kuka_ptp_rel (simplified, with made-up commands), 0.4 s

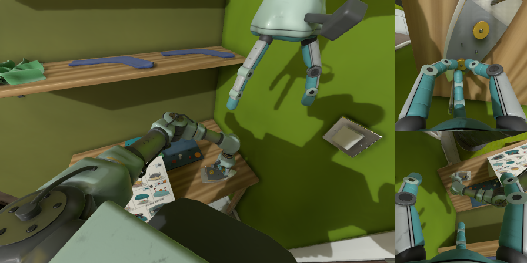R joints 160 -2 -133 83 -43 98 108, 383 24 619, 0 0 -100, 0 100 0, 142, tips 0 -82 147, 71 41 147, -71 41 147. L joints 73 13 -109 73 101 -74 -8, 522 63 51, 0 0 -100, 5 100 0, 16, tips 0 16 147, 12 -8 147, -11 -13 148. Torso joints 461. Base. Camera 101 36 746, 65 30 -70, 42 -91 0

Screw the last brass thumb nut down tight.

R: PTP_REL {A1 0.02, A2 -0.04, A3 0.00, A4 -0.17, A5 -0.05, A6 0.20, A7 -0.12}
L: PTP_REL {A1 2.75, A2 -0.85, A3 -5.07, A4 0.76, A5 1.62, A6 3.96, A7 50.98}
L: GRIP(15.1)
L: SET_index({index_x 1.0, index_y -0.2, index_z 0.0})
L: SET_middle({middle_x -0.1, middle_y 7.4, middle_z -1.1})
